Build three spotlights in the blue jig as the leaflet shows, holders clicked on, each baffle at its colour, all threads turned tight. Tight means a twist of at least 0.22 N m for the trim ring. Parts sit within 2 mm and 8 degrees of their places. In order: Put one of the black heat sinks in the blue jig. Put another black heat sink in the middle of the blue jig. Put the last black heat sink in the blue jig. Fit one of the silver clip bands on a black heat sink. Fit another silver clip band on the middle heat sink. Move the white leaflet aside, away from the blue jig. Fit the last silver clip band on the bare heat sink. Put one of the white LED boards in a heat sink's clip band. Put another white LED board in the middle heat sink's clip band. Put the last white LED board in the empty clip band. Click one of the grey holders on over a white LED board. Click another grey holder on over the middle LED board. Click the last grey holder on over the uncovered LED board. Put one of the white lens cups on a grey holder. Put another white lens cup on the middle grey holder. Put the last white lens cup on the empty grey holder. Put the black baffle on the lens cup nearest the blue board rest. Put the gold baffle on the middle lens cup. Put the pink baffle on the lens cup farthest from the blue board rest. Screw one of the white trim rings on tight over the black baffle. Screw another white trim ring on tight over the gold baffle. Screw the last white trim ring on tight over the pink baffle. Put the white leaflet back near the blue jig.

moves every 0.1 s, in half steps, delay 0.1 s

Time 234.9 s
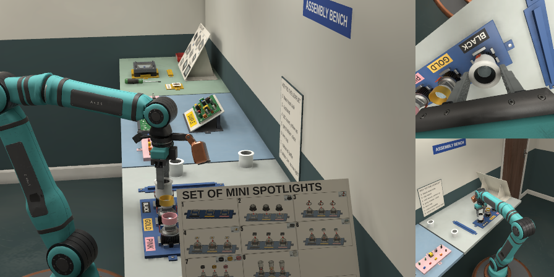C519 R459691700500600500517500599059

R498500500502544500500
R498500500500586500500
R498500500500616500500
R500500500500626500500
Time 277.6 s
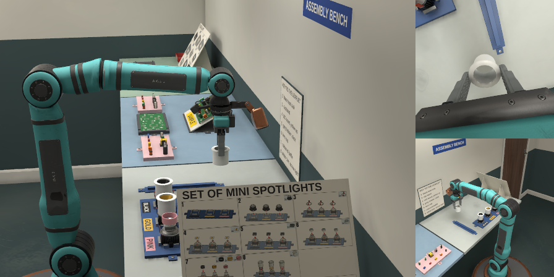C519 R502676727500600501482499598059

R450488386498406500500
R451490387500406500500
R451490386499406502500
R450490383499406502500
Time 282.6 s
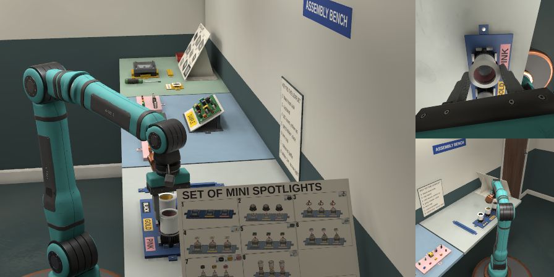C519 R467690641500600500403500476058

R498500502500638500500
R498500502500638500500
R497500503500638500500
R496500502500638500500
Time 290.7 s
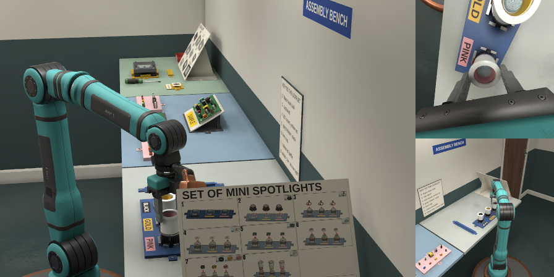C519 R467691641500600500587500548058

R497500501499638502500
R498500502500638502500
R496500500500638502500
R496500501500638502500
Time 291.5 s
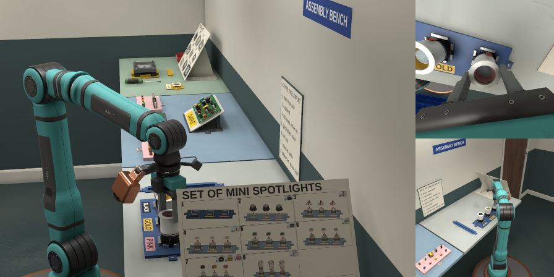C519 R467691641500600500541500409058

R497500501500638500500
R498500502500630500500
R498498500500592500500
hold
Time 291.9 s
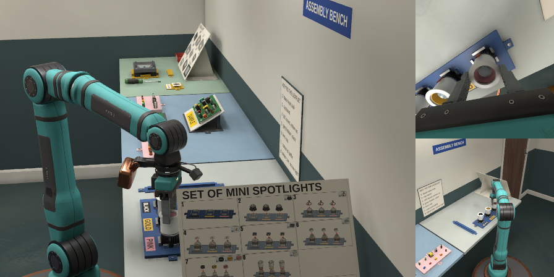C519 R467691641500600500463500407058

R496498502
hold
hold
hold
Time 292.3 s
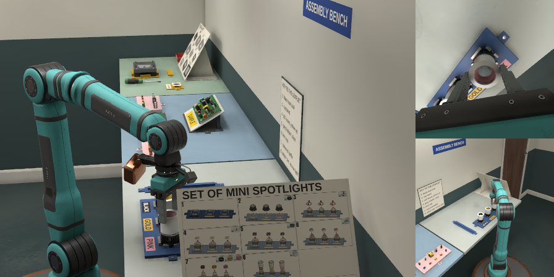C519 R467691641500600500452500412058

R498498501500500500512
hold
hold
hold
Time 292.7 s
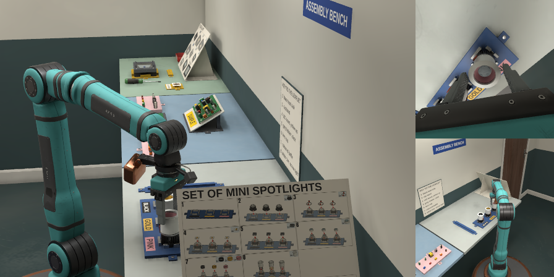C519 R467691641500600500452500412070

R498498501500476500500
R498498501500432500500
R498498501500392500500
R496498501500372500500
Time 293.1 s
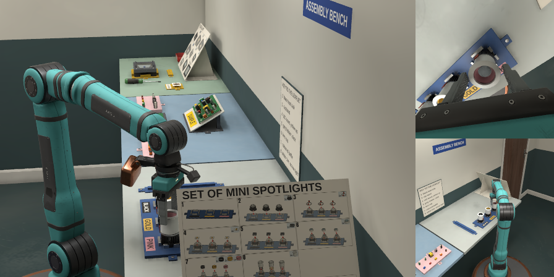C519 R467691641500600500483500402070

R496496503500364500500
R498496502500364500500
R498496501500362498500
R497498501501364498500
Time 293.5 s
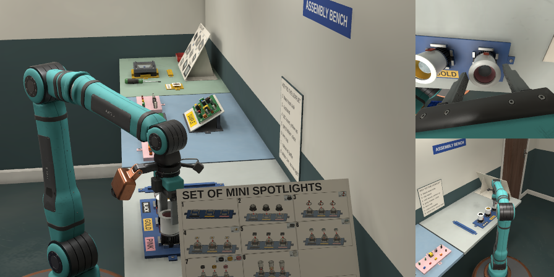C519 R467691641499600501560501420070

R497498500498364499500
R498498501499364498500
R498498501499362498500
R499498503499362498500
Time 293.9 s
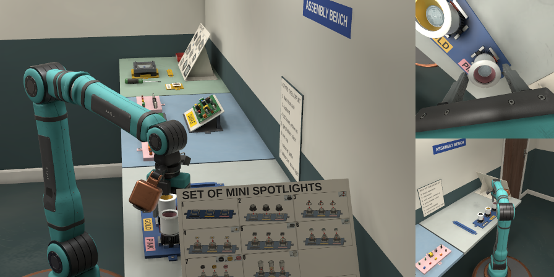C519 R467691641500600501598501480070

R498498502500362498500
R498498502500364498500
R497498501500364500500
R497496501500364500500
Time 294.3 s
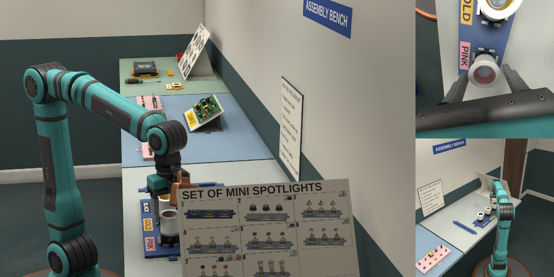C519 R467691641499600500574500567070

R497496500499364499500
R497496502500364497500
R496498502501364497500
R498498500502362500500
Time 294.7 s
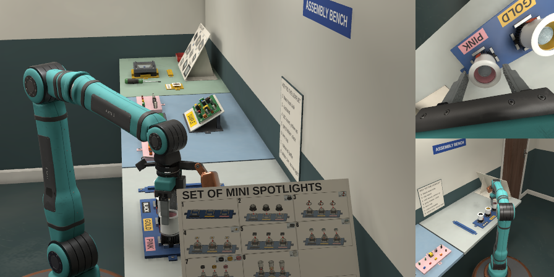C519 R467691641500600500512500599070

R498498500500362500500
R498498502500364500500
R497498501500364500500
R497498500500364500500
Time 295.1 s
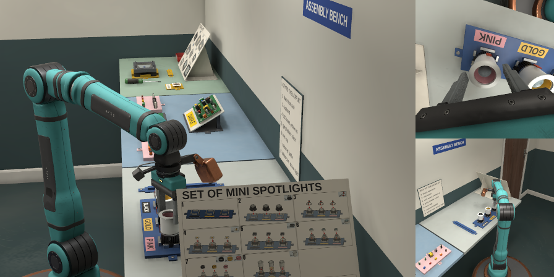C519 R467691641500600500435500576070

R499498501500362500500
R498498501500362500500
R499498503501364502500
R498498502500364502500
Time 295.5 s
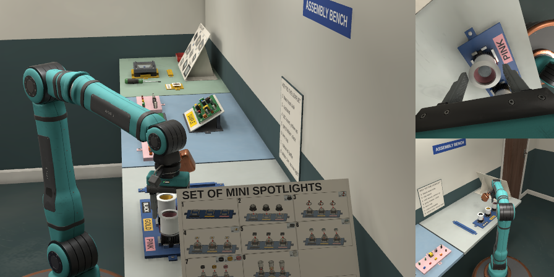C519 R467691641500600500400500493070

R498496502502388500500
R498496501500432500500
R497498501500472500481
R497500501
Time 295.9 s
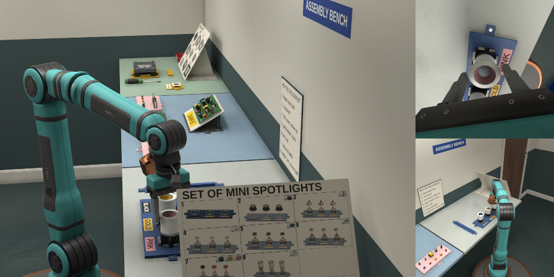C519 R467691641500600500416500446067

R497502501500524500500
R497502501500570500500
R497502501500610500500
R497500501500630500500
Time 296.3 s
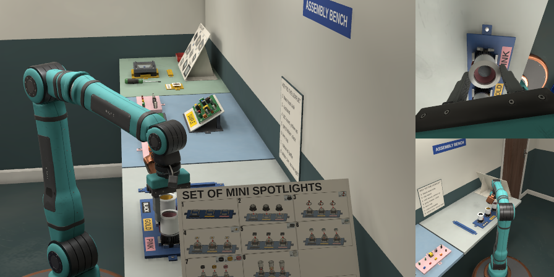C519 R467691641500600500406500465058

R498500501500638500500
R498500502500638500500
R498500500500638500500
R498500501500638500500
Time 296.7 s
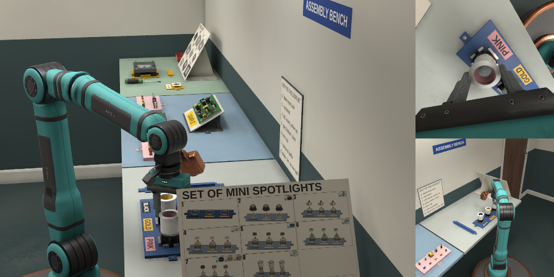C519 R467691641499600500415499553058

R498500501500640500500
R497500500499640499500
R497500501498638499500
R497500501498638499500
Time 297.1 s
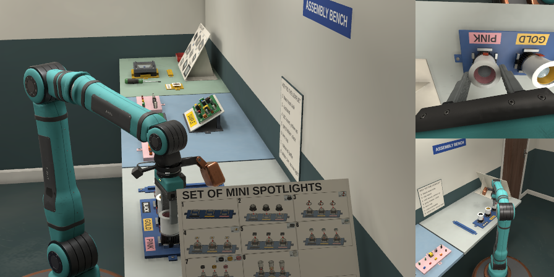C519 R467691641500600501472499596058

R498500502498638500500
R498500502498638500500
R498500500500638500500
R498500501500638500500
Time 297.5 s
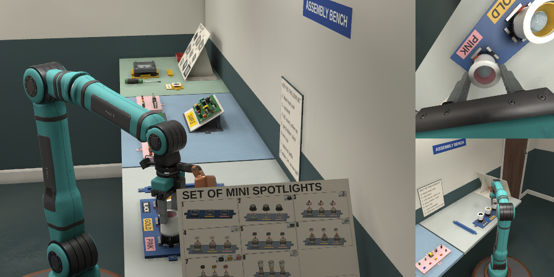C519 R467691641500600500560500580058

R497500500498638501500
R497500500499638502500
R497500501499638502500
R497500501499638502500
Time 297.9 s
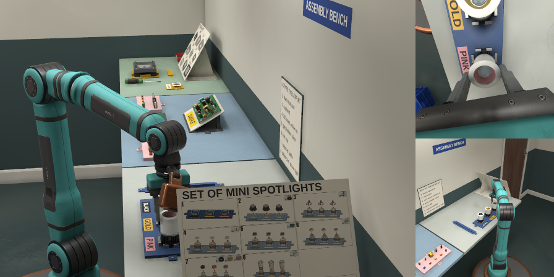C519 R467691641501600500598499519058

R498500502500638502500
R496498500500636502500
R496498501501636502500
R497498502501636502500
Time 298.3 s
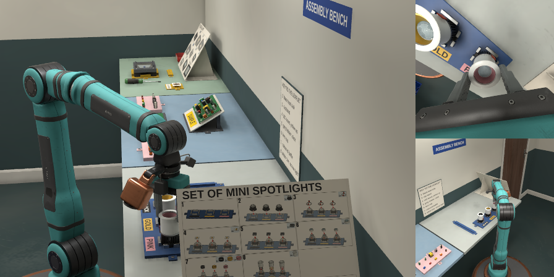C519 R467691641500600500581500441058

R499498501501638501500
R499498502502638501500
R497498501500636500500
R498498502500636500500
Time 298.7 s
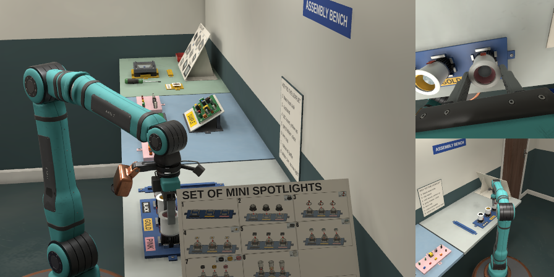C519 R467691641499600500511500401058

R498498502500612498500
R498498500502568500500
R498498501502528499500
hold
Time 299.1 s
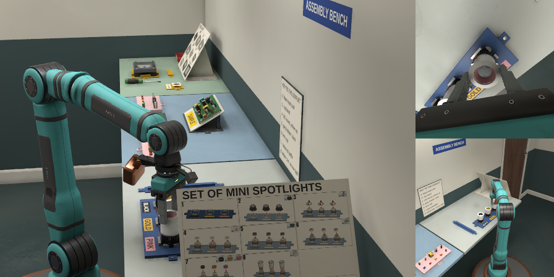C519 R467691641500600500453500412058

hold
hold
R496498502499500498512
hold
hold
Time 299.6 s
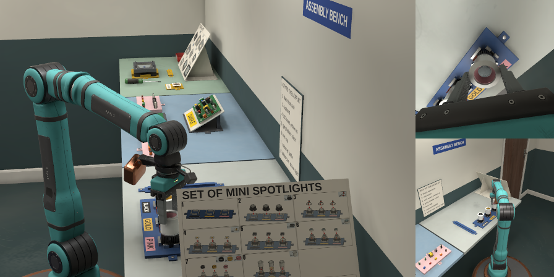C519 R467691641500600500452500412058

hold
hold
hold
R498496501500494500500
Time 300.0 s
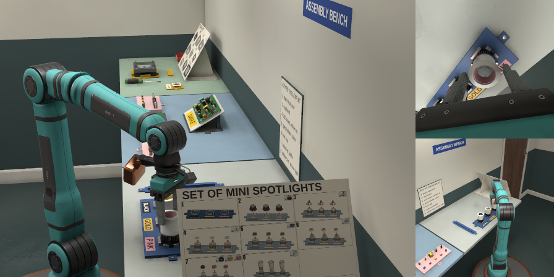C519 R467691641500600500452500412070

R498496501500458500500
R498498501500418500500
R498498501500388500500
R499498502500376500500
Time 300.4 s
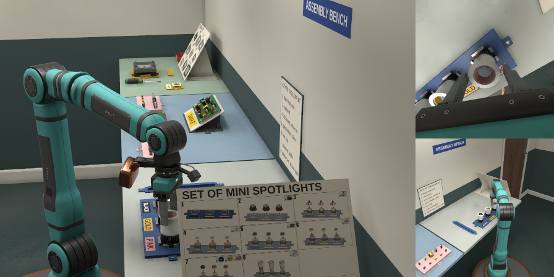C519 R467691641500600500489500401070

R498496502500372500500
R498498502500372500500
R498498501498374499500
R497498501498374499500
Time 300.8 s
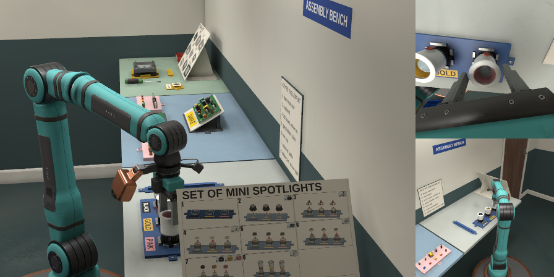C519 R467691641500600501554501416070

R499496502498374499500
R498496501500372500500
R498498501500372500500
R496498501499380498500
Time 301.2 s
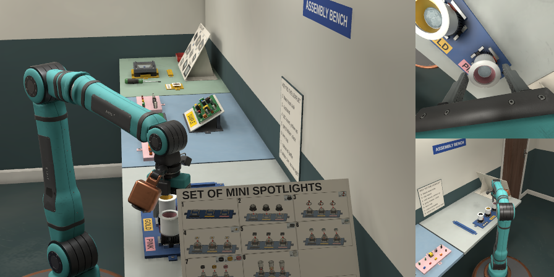C519 R467691641499600500597501476070

R496498503500416498500
hold
hold
hold
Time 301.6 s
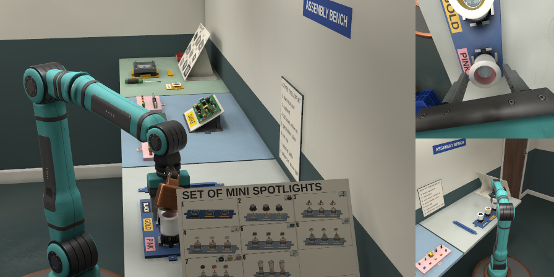C519 R467691641500600500597500523070

R498498501500500500500
R498498501500500500481
hold
hold
hold
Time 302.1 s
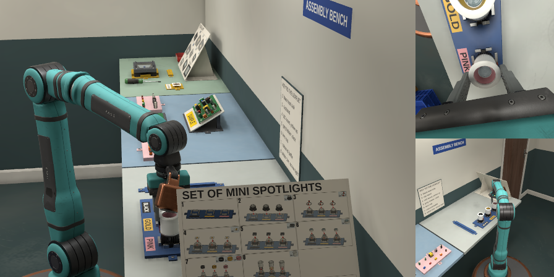C519 R467691641500600500597500523059

R498498501500506500500
R498498501500536500500
R498498502500568500504
R498498500500594500500
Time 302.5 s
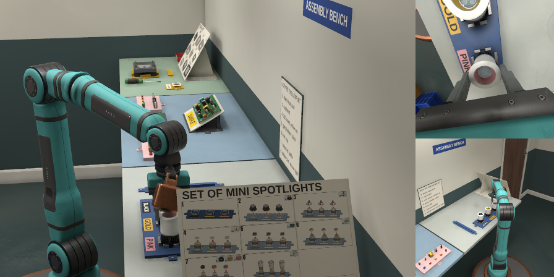C519 R467691641500600500599500512058

R498498500500602500500
R498498500500604500500
R498498501500604500500
R498498501500606500500
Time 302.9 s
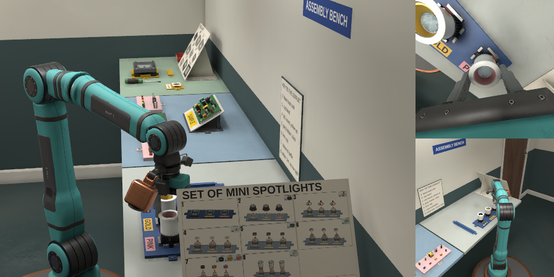C519 R467691641500600500584500446058

R498498501498604501500
R499498501499588501500
R499498502500572500500
R497498501500560500500
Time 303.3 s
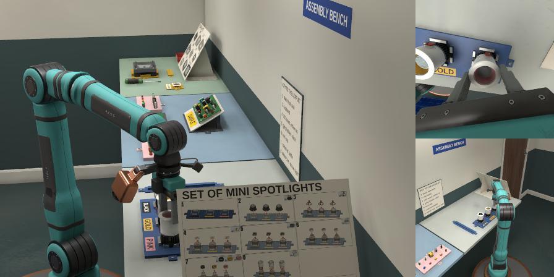C519 R467691641500600500547500412058

R497498501500558500500
R497498501500556500500
R498498501500552500500
R498498502500536500500
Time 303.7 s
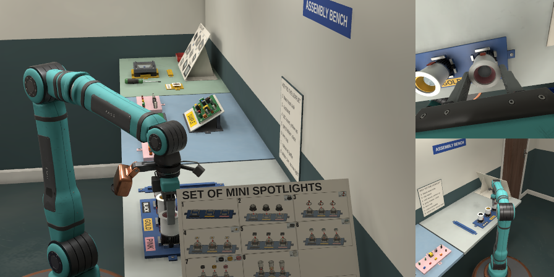C519 R467691641500600500514500401058

R498498502500520500504
hold
hold
hold
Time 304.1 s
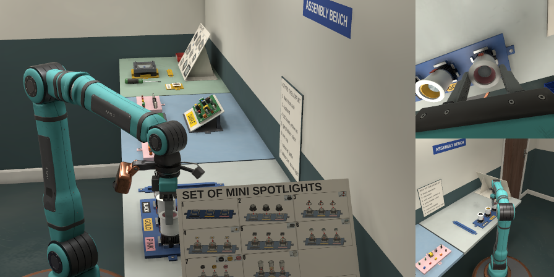C519 R467691641500600500503500400057

hold
hold
R498498502500502500513
hold
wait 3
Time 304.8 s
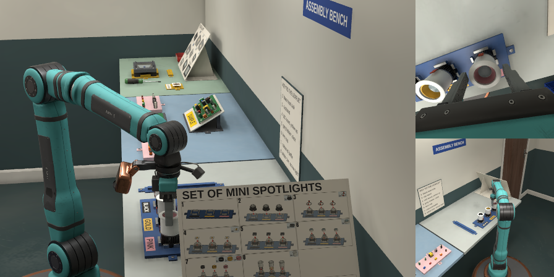C519 R467691641499600500502500400070

hold
R498480502
R498458502502498500500
R500424500504482502500
R502400496506464504500
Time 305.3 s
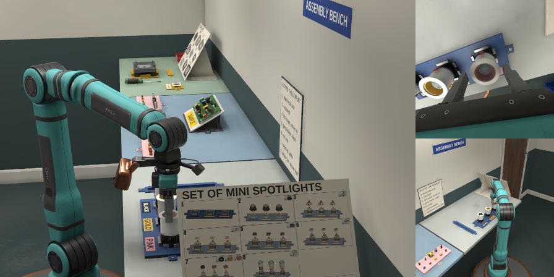C519 R467687641499600500503500400070

R508390490508440508500
R516394486509424513515
R523406478507414516500
R529418474505410516500
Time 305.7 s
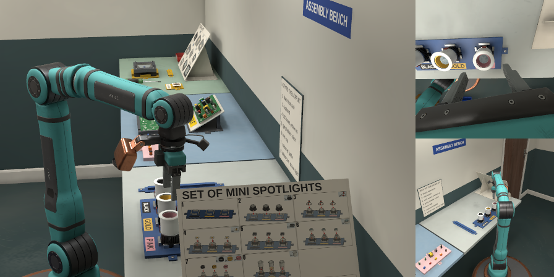C519 R469670639493600503538506408083

R535430467505408518500
R537440464503408518500
R541448459500408518500
R544456459497410517500
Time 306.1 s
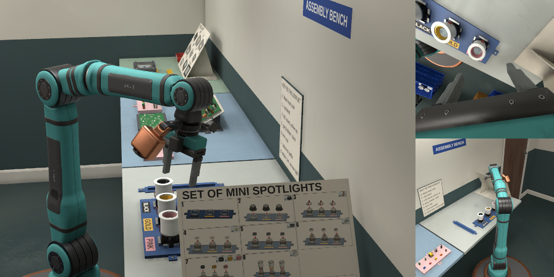C519 R476657632480598498583515446085

R546462457493410517500
R547466456491410516500
R550468452489410515500
R552470452487410514500
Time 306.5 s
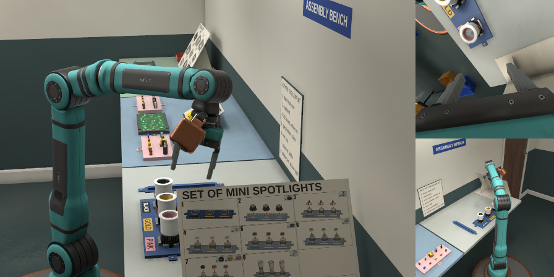C519 R484652626476596484597523490085

R554474451485410512500
R556474452484410510500
R558476451483410506500
R560476451483410504500
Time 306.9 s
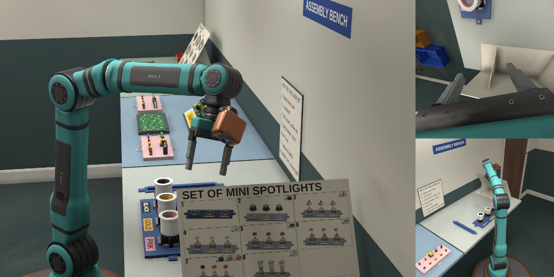C519 R495647616485592463584532544085

R563478449480410501500
R568478450480408499500
R572478450481408496500
R575478449481410494500
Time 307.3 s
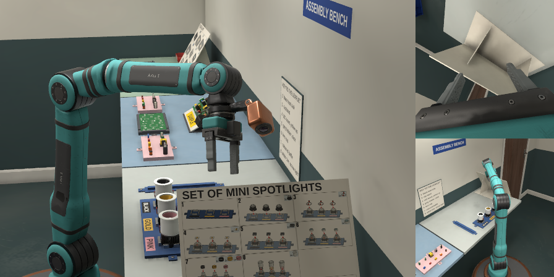C519 R505644608504588452554538575085

R582478448481410490500
R585480444482412488500
R588482445485418488500
R584484446487430488500
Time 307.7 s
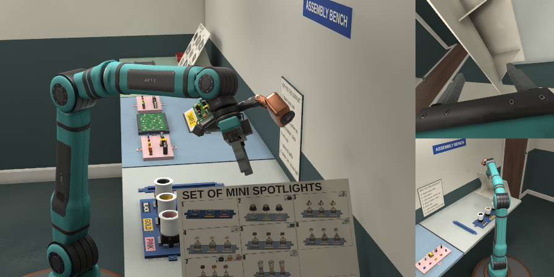C519 R520641599534582453511546588085

R566488455492452492500
R545492467
R524494483500492496500
hold
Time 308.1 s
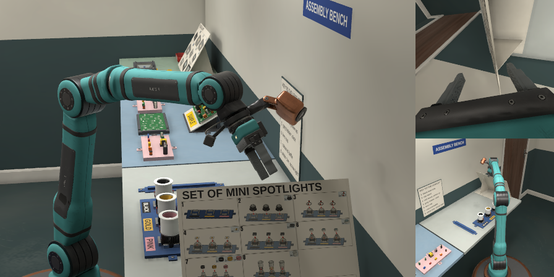C519 R531640591548578461489550586085

hold
hold
hold
R498514500
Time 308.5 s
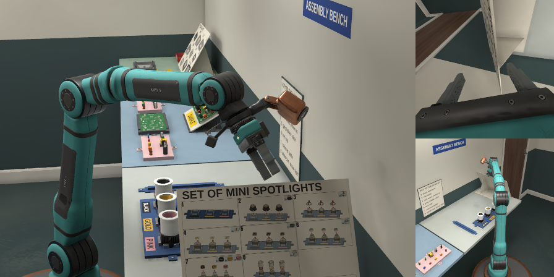C519 R532640591549578461489550586085

R496530500
R496550500
R496556502
R496554502
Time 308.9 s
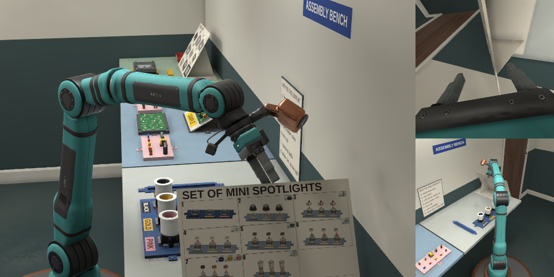C519 R532647591549578461489550586085

R496544502
R496526502
hold
hold
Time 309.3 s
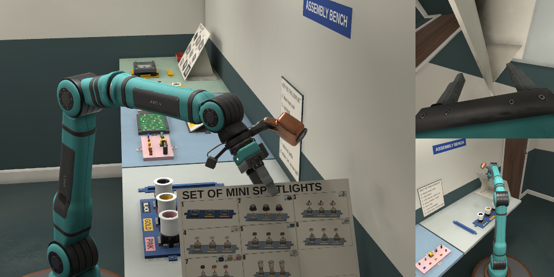C519 R532653591549578461489550586085

hold
R498496500500500500460
R498496500500500500460
R498496500500500500460
R496498502500500500460
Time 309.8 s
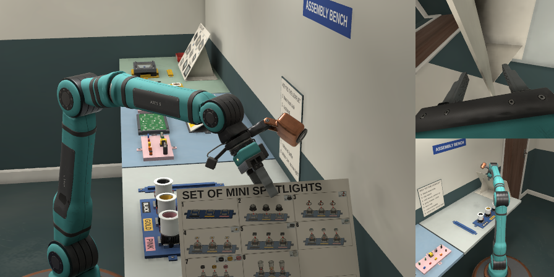C519 R532653591549578461489550586047

R496498502500500500460
hold
hold
hold
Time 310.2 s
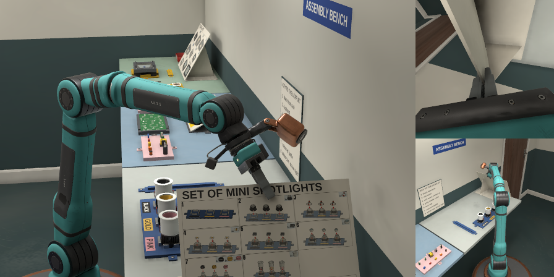C519 R531654591549578461489549586003

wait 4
R496494502
hold
hold
R496474500
R496454500498502498500
R496434500498512498500
R494424503498522498500
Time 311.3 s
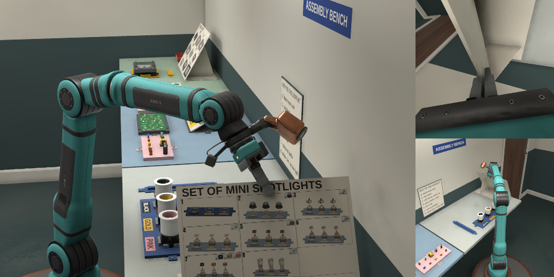C519 R531649591548578461490549586003

R494426503498532498500
R493430505498534498500
R493438506498536498500
R491442507498536499500
